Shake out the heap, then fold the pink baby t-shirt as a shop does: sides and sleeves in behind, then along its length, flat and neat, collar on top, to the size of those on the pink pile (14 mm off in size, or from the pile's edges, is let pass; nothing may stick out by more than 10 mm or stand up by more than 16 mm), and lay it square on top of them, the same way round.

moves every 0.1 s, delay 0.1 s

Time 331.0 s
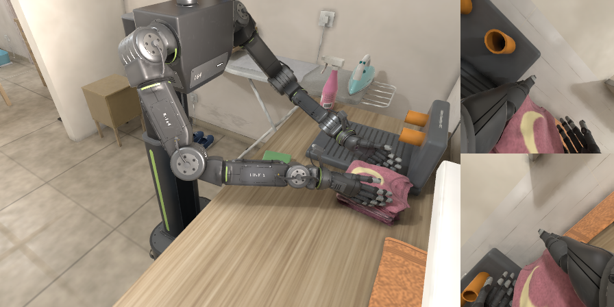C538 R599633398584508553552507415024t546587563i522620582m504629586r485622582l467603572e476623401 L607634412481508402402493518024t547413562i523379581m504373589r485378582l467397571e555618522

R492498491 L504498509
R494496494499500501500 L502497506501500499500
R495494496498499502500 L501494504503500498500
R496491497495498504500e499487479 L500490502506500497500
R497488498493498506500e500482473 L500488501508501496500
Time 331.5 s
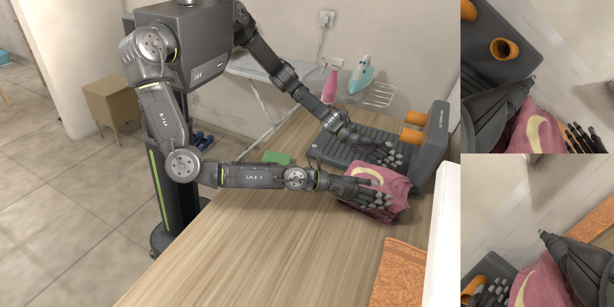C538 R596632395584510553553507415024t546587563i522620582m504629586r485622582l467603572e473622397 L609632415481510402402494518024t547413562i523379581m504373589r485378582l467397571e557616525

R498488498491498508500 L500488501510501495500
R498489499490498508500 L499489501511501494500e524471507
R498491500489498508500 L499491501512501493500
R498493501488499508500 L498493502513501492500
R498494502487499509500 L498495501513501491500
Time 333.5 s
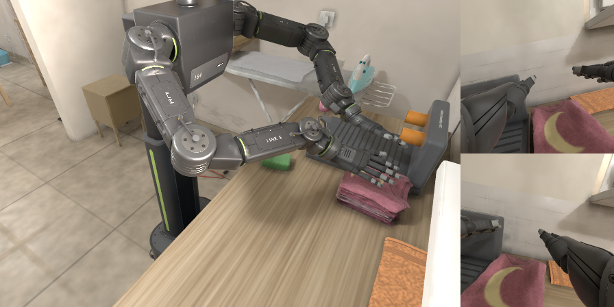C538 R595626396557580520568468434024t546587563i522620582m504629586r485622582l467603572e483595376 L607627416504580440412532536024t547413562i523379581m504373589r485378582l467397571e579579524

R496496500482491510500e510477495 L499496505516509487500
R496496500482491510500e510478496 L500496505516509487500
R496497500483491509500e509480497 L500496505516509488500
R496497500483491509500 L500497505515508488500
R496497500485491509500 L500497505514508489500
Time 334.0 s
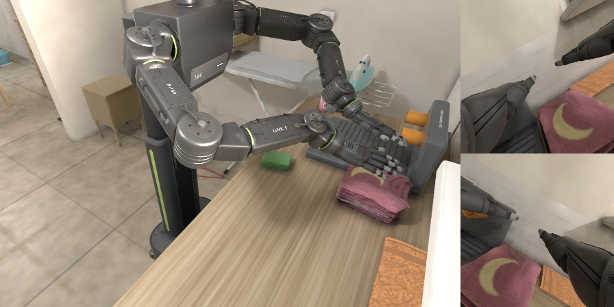C538 R593626396544590505580463452024t546587563i522620582m504629586r485622582l467603572e486586373 L608626419513590458424536554024t547413562i523379581m504373589r485378582l467397571e580570522

R496497500486492508500 L499497505513508490500
R496497500488493507500 L500498505511507492500
R496498500490494506500 L500498505509506493500
R497499500493495504500 L500498503507504495500
R498499500495497503500 L499499502505503497500
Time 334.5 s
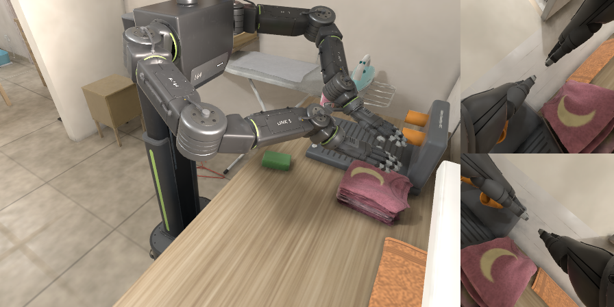C538 R592625395535594492588465468024t546587563i522620582m504629586r485622582l467603572e488580373 L608625421522593472435535567024t547413562i523379581m504373589r485378582l467397571e581564520

hold
L499499501
hold
hold
R497501497500499500500
R496503494500497500500
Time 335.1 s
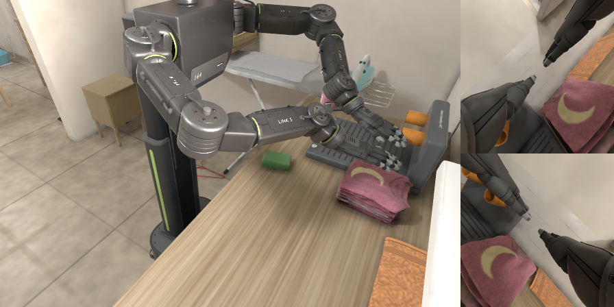C538 R592625395533594490589466471024t546587563i522620582m504629586r485622582l467603572e489579373 L609625421523594474437534570024t547413562i523379581m504373589r485378582l467397571e581562519

R494507488500495500500 L499499501500500499500
R492510483500493499500
R490514478500491499500
R489517475500490499500
R489519473500489499500
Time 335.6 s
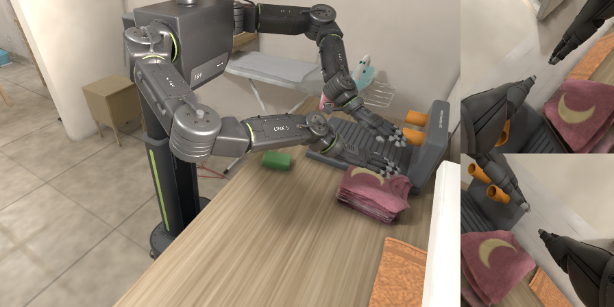C538 R590628390534594492591465477024t546587563i522620582m504629586r485622582l467603572e485580370 L609625421523594474437535570024t547413562i523379581m504373589r485378582l467397571e581563519

R490520472500489499500
R491520473500489499500
R493520476500489499500r501500500
R495519479500489499500
R497519481500490499500
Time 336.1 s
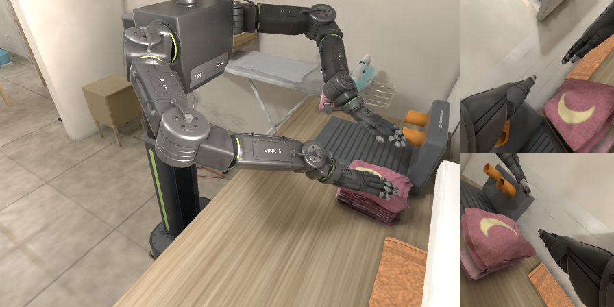C538 R586637379536593497593464492024t546587563i522620582m504629586r485622582l467603572e479580367 L609625421524594475437535570024t547413562i523379581m504373589r485378582l467397571e581563519

R498520482500490499500
R499520483500490499500
R499521483499490499500
R500520485499491499500
R500519488500492499500
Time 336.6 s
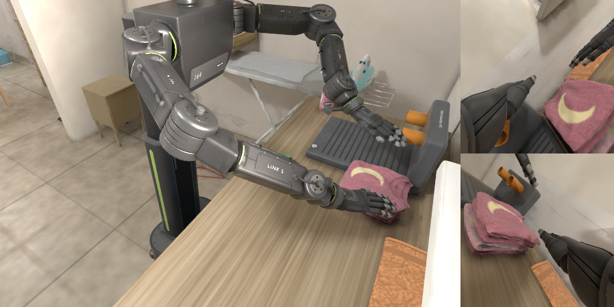C538 R586646372537593503593463506024t546587563i522620582m504629586r486622582l467603572e484576369 L609625421524594475437535570024t547413562i523379581m504373589r485378582l467397571e581563519

R500519491500493499500
R501518495500495499500
R501519497500496500500
R502519499499497500500
R502517501499497500500
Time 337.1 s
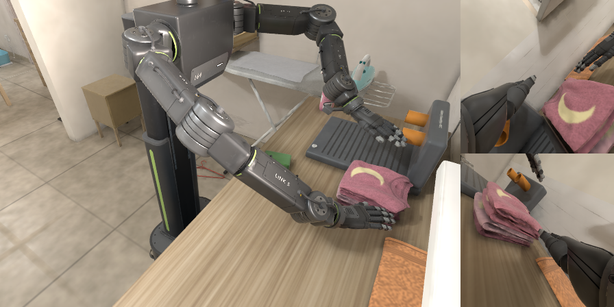C538 R587654368538592507591462515024t546587563i522620582m504629586r486622582l467603572e491579374 L609625421524594475437535570024t547413562i523379581m504373589r485378582l467397571e581563519

R502515502
R502511503
R502508504
R503504505500500500500
R503503506
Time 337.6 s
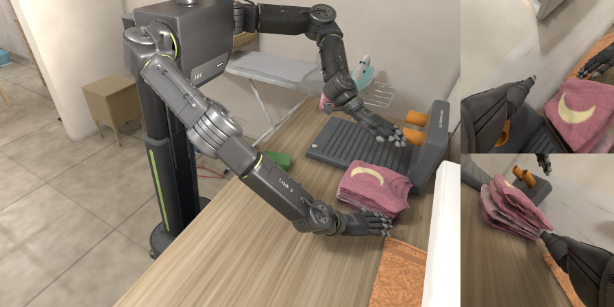C538 R588660368537593507591462518024t546587563i522620582m504629586r486622582l467603572e495585380 L609625421524594475437535570024t547413562i523379581m504373589r485378582l467397571e581563519

R503501507
R503500508
R503499508
R502499507
R502499507
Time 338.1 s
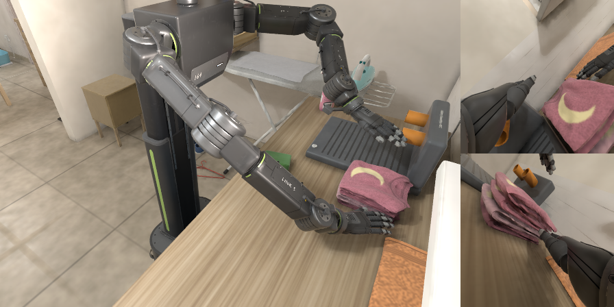C538 R590662370537593507591462518024t546587563i522620582m504629586r486622582l467603572e497586382 L609625421524594475437535570024t547413562i523379581m504373589r485378582l467397571e581563519

R501499506
R501499505i500500499
R500499504
hold
Ri501500501
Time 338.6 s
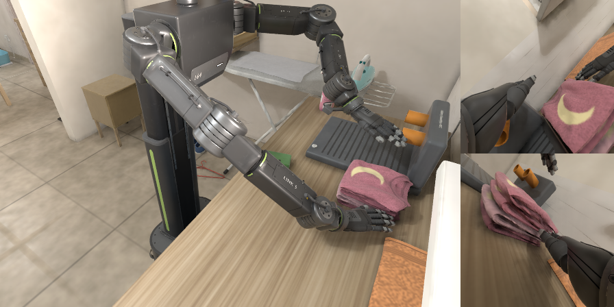C538 R591662372537593507591462518024t546587563i522620581m504629586r486622582l467603572e498587383 L609625421524594475437535570024t547413562i523379581m504373589r485378582l467397571e581563519

hold
Ri501500500
Ri501501499
hold
hold
R498498502i500498501
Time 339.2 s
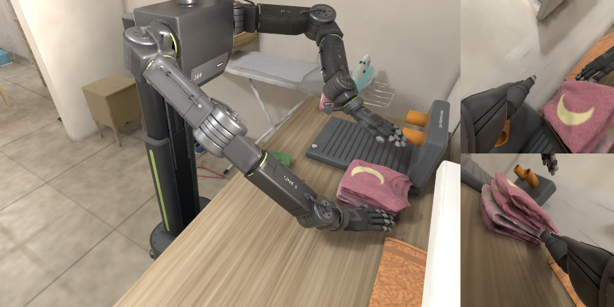C538 R592662372537593507591462518025t546587563i523621581m504629586r486622582l467603572e498587383 L609625421524594475437535570024t547413562i523379581m504373589r485378582l467397571e581563519

Ri500498502
Ri500499500
Ri500501499
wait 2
R496498499
R494498497
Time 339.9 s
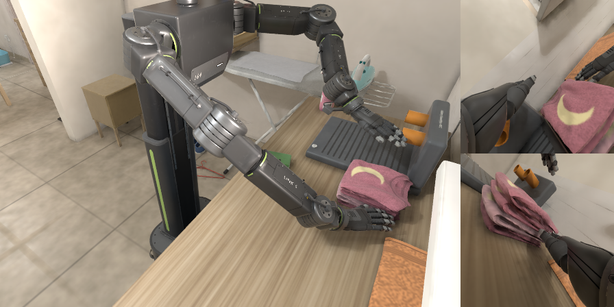C538 R592661372537593507591462518025t546587563i522620581m504629586r486622582l467603572e498586383 L609625421524594475437535570024t547413562i523379581m504373589r485378582l467397571e581563519

R491498493
R489497490
R488497490
R490496492
R492494495
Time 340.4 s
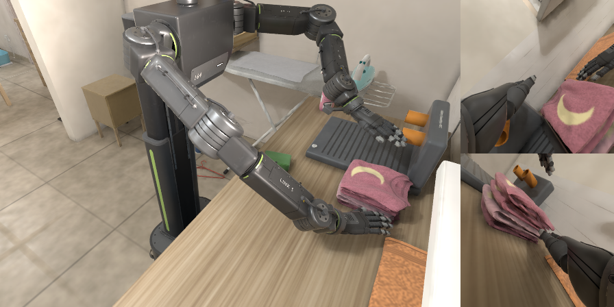C538 R589661369537593507591462518025t546587563i522620581m504629586r486622582l467603572e495585380 L609625421524594474437535570024t547413562i523379581m504373589r485378582l467397571e581563519

R494491498500501500500
R494486501
R494482502500502501500
R494477503500503501500
R494475504500504501500
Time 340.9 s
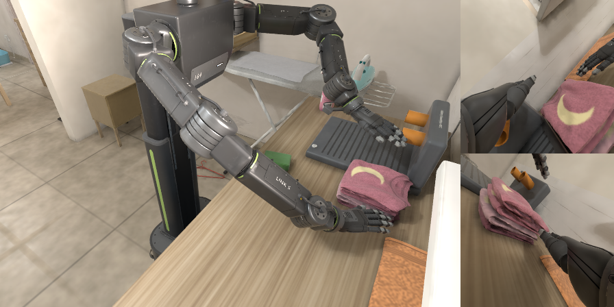C538 R586656368537593506591463516025t546587563i522620581m504629586r486622582l467603572e492581376 L609625421524594474437535570024t547413562i523379581m504373589r485378582l467397571e581563519

R494474505500504501500
R494475506500504501500
R495477508500505501500
R497477511500506501500
R499477517500508501500
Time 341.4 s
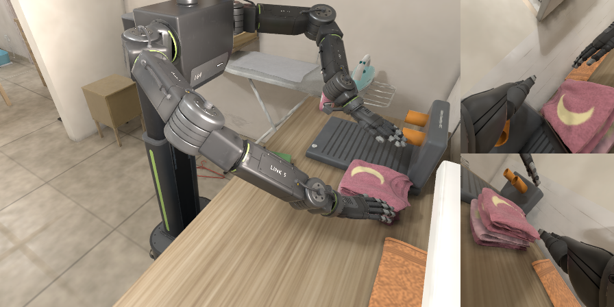C538 R585647370536593504593464510025t546587563i522620581m504629586r486622582l467603572e486574370 L609625421524594474437535570024t547413562i523379581m504373589r485378582l467397571e581563519

R501476521500510500500
R504475526500512500500
R506473529500513500500e494511500
R507473531500514500500 Le500496496
R508473532500515500500
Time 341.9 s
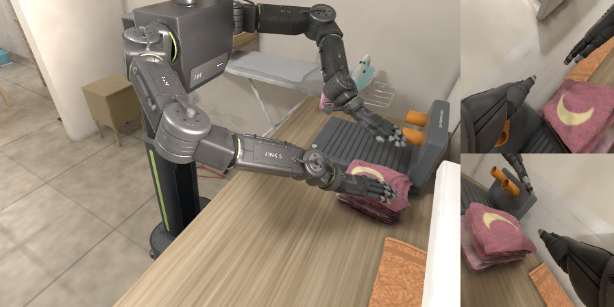C538 R586637379535594498594465496025t546587563i522620581m504629586r486622582l467603572e480577367 L609625421524594475437535570024t547413562i523379581m504373589r485378582l467397571e581563519

R509476532500514500500
R509478531500514500500
R508480528500512500500
R507483524500511500500
R505487519500508500500
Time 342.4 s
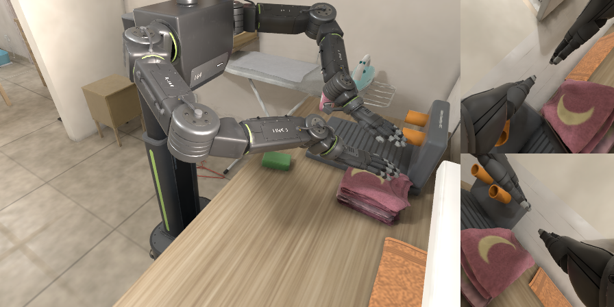C538 R590628391534594492591465477025t546587563i522620581m504629586r486622582l467603572e485579370 L609625421524594474437535570024t547413562i523379581m504373589r485378582l467397571e581561519

R503491514500506500500
R501495508
hold
hold
hold
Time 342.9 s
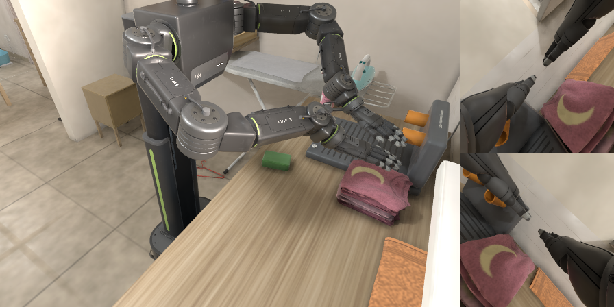C538 R591625395533594489589465471025t546587563i522620581m504629586r486622582l467603572e489579373 L609625421524594474437535570024t547413562i523379581m504373589r485378582l467397571e581561519

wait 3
R499500500
hold
hold
R497498501 L497498502
R493497501 L494497504
R487495502 L490495508500499500500
R481493504 L485493511
R474491505500501501500 L481491515501499501500
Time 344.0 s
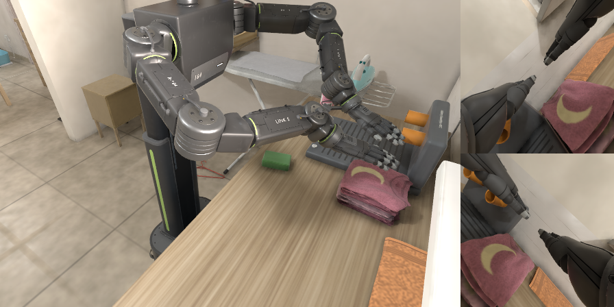C538 R589624395533594489589465471025t546587563i522620581m504629586r486622582l467603572e487579372 L607624423524594475437535569024t547413562i523379581m504373589r485378582l467397571e581561520

R469489506e483492488 L477489518501499501500
R465488507 L475488521501499501500
R462487507501501501500 L472487523501499501500
R460486508501502501500 L471486524e499490520
R458486508501502502500 L470486525501498501500
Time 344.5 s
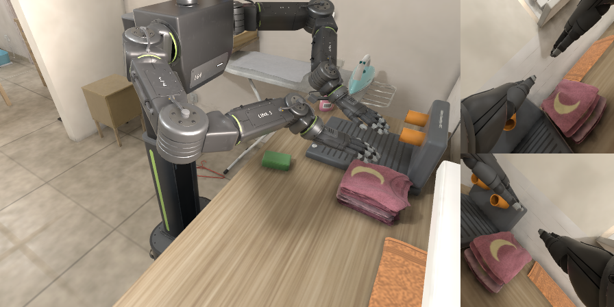C538 R576620398532594489589466470025t546587563i522620581m504629586r486622582l467603572e480577367 L597620431523594476435534569024t547413562i523379581m504373589r485378582l467397571e581559527

R458486508 L470486525
R459487508500501502500 L470487525501498501500
R461487507 L472487524
R464488507500501501500 L473488522501499501500e497494515
R468489506501501501500e483495493 L477489519e498492512
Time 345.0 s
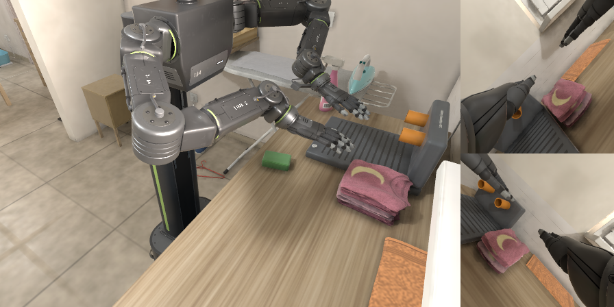C538 R560614400531594489589467468025t546587563i522620581m504629586r486622582l467603572e469574363 L586614441523595477434533567024t547413562i523379581m504373589r485378582l467397571e580557536

R473491505 L480491516501499501500
R479492504500501501500 L485492513
R485495503500501501500 L489495509
R491497502 L493497506
hold
